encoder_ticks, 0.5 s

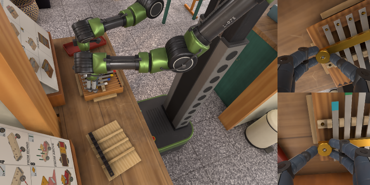R joints -13 14 76 -39 -98 -80, 537 -182 84, -1 1 -100, -1 100 1, 19, tips 0 -19 145, 12 18 147, -12 17 146. L joints -18 21 65 39 -94 79, 535 6 85, 0 1 -100, -49 -87 -1, 19, tips 0 19 145, 12 -17 147, -12 -17 147. Torso joints 814. Base. Camera 618 556 808, -30 -51 -81, -92 36 12
1896,2203,2911,1607,934,1141,19,0,-19,145,12,18,147,-12,17,146,1848,2291,2786,2489,973,2945,19,0,19,145,12,-17,147,-12,-17,147,814,0,0,2048

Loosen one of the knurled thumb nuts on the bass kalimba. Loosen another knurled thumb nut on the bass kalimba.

1929,2082,3066,1735,1334,527,4,0,-8,141,12,6,143,-12,8,143,1819,2162,2965,2367,1358,3564,4,0,6,140,12,-7,143,-12,-6,143,814,0,0,2048
